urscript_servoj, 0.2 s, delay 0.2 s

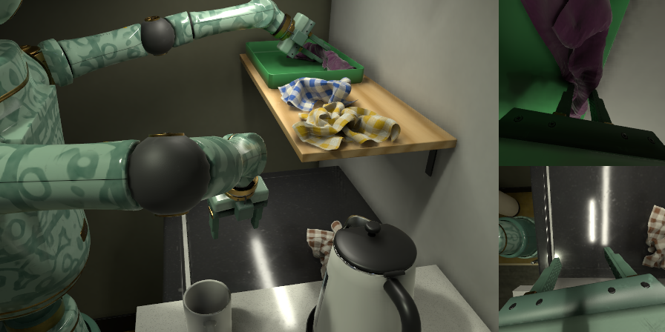R joints 104 26 -117 96 -91 62 -54, 462 -61 135, -4 28 -96, 99 16 1, 80. L joints 104 24 -95 23 113 -47 -83, 803 369 377, 83 -5 -55, 55 1 83, 28. Torso joints 385. Base. Camera 348 -768 679, 18 86 -48, 98 -21 -1
servoj([1.8108, 0.4482, -2.0341, 1.6838, -1.5853, 1.0843, -0.9365]) # right
rq_move(70) # right
servoj([1.8077, 0.4256, -1.6536, 0.4024, 1.9744, -0.8255, -1.4418]) # left
rq_move(189) # left
set_torso([0.385])
set_base([0.000, 0.000, 0.0000])

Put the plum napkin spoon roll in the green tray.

servoj([1.8310, 0.4318, -1.6496, 0.4129, 1.9691, -0.8539, -1.4224]) # left
rq_move(180) # left
set_base([0.000, 0.000, -0.0001])
